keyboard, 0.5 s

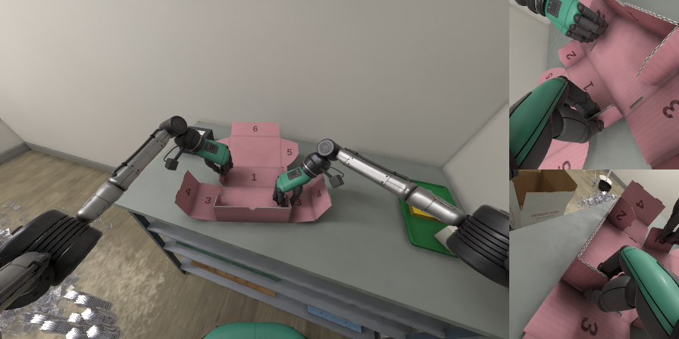R 103 509 349, -1 99 -15, -100 -2 -7, 0, tips 15 40 124, 21 53 126, 4 54 125, -12 47 121, -28 50 110. L -117 467 464, 1 97 26, -99 -2 10, 0, tips 15 -40 125, 21 -53 125, 4 -53 126, -13 -51 123, -28 -51 110. Base. Head 0 40. Camera 532, 0 70 71, 100 0 0

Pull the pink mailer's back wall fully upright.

L> a1 s14 i15 thumb 1 -7 -4 index 0 5 -2 middle 0 3 -1 ring 1 3 -2 little 0 2 0
